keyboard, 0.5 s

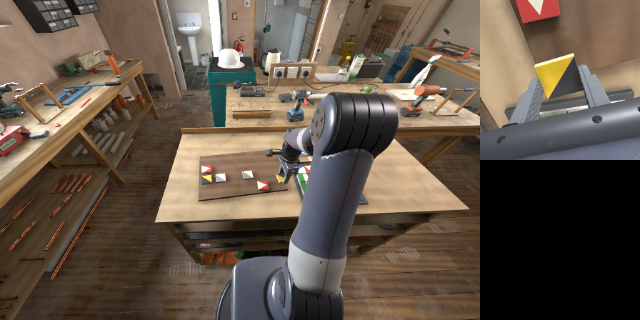R 200 605 471, -1 100 0, -15 0 99, 47. Base. Camera 674, 0 72 69, 100 0 0

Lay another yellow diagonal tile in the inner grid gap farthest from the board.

> d118 r2 w16 e2 x6
